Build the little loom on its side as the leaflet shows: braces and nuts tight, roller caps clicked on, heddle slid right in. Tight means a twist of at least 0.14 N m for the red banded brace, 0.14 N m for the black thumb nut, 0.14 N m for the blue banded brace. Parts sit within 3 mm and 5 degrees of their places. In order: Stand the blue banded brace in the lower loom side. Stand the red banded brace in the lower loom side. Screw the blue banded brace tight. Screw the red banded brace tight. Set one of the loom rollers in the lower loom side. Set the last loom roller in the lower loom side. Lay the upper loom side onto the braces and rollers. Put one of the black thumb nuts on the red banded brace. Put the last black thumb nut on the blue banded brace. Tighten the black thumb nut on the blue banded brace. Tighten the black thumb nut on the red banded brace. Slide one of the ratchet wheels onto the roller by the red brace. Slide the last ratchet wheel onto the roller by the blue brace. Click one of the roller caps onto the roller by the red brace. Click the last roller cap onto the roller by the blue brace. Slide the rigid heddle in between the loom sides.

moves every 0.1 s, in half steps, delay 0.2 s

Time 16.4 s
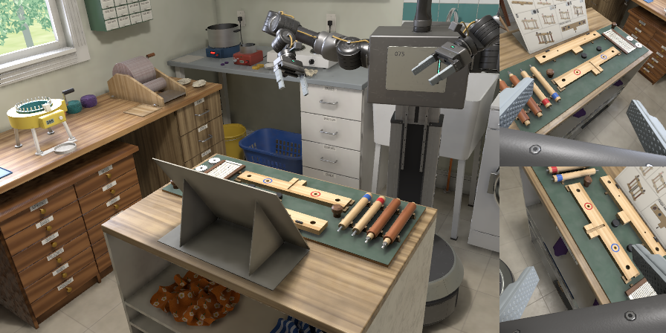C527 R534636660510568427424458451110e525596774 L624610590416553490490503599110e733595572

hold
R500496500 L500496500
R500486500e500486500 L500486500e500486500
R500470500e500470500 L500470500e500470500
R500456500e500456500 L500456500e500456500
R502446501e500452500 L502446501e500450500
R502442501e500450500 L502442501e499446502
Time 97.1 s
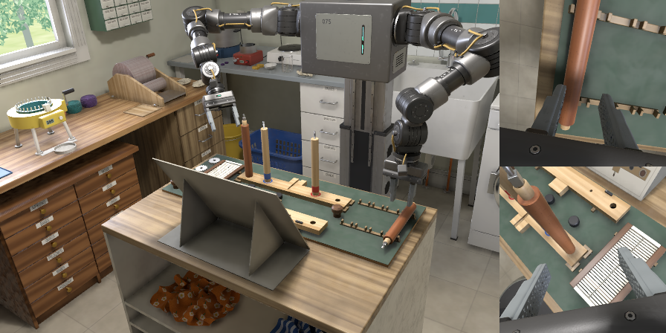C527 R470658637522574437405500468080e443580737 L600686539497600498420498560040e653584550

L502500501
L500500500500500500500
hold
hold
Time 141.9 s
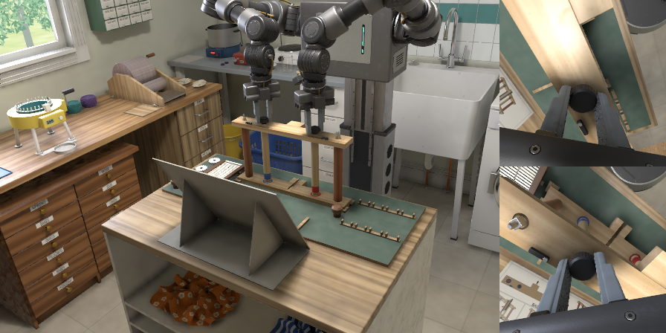C527 R504643609500600500599500511028e474553658 L542643581500600500598500518029e595539575

hold
R500500500500502500500
hold
R500500500500500500528 L502500501500498500527
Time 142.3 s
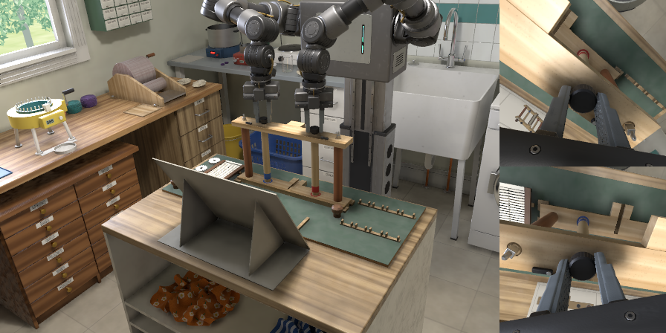C527 R504643609500600500598500478028e473555658 L542643581500600500599500484029e595537576

hold
hold
L500500500500500500500
hold
hold
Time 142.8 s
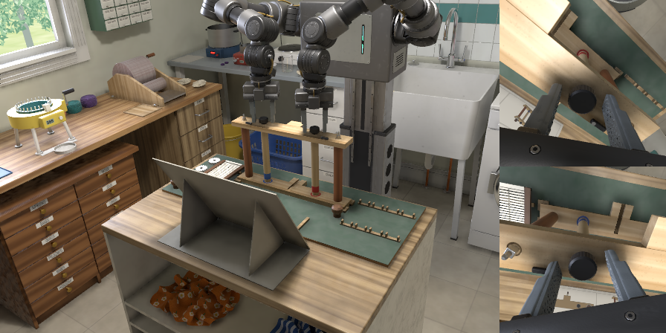C527 R504643609500600500598500478056e473555658 L542643581500600500599500485055e595537576

R500500500500492500500 L500500500500492500500
R500500500500454500500 L500500500500456500500
R502500501500412500500e507484500 L500500500500414500500
R502500501500386500500 L500500500500386500500
R500498500500380500500 L500500500500380500500
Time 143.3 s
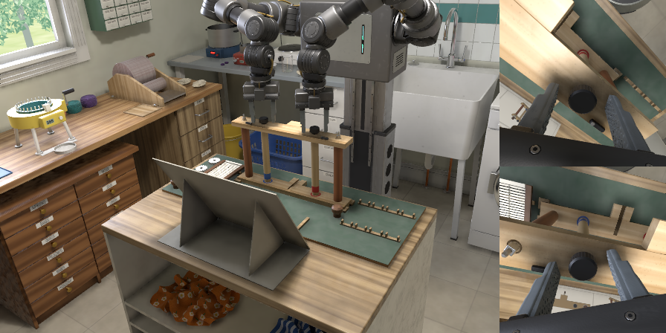C527 R504643609500600500599500488056e473554658 L542643581500600500600500494056e595537576

R500498500500378500500e512476501 L502500501500380500500
R500500500500378500500 L500500500500380500500
R499500502500378500500 L500500500500382500500
R502500501502378501500e516478499 L500500500500380500500
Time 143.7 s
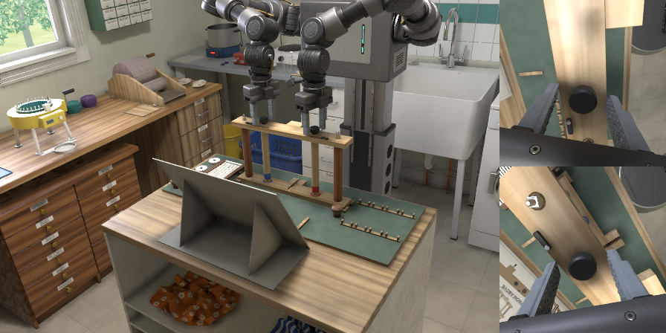C527 R504643609500600500578500562056e475550658 L542643581500600500575500567056e596542572

R500498500500378500500 L500500500500380500500
R500498500500378500500 L500500500500380500500
R500500500500378500500e516476499 L502500501500382500500e503516490
R500500500500378500500 L500500503500380500500
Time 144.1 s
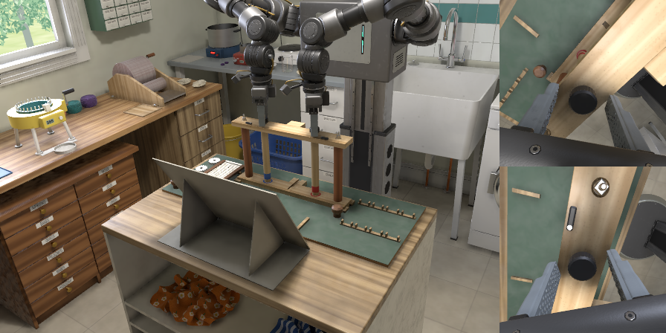C527 R504643609500600500507500600056e478546658 L542643581500600500503500600056e597546569

R500500500500380500500 L499500502500382500500
R500498500500380500500e516478502 L500500500500382500500
R500500500500380500500e513486499 L500500500500382500500
R500500500500380500500e504494501 L500500500500382500500e500504500
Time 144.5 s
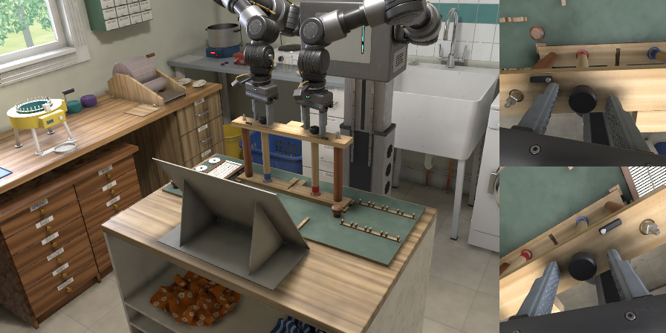C527 R504643609500600500431500573056e480542658 L542643581500600500430500571056e598550567

R502500501500378500500 L500500500500380500500e498496503
R502500501500378500500e499500502 L500498500500380500500
R500498503500378500500 L502500501500380500500e500500500
R500500500500378500500e494506501 L502500501500380500500e499498502
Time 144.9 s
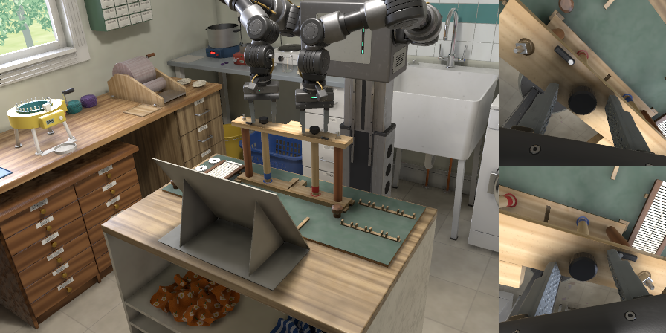C527 R504643609500600500400500500056e482540658 L542643581500600500400500499056e598552566

R500500500500380500500 L500500500500382500500
R500500500500378500500e496506499 L500500500501380498500e499498502
R500500500500378500500 L500500500500380500500e499496502
R500500500500378500500e501500498 L500498500500382500500
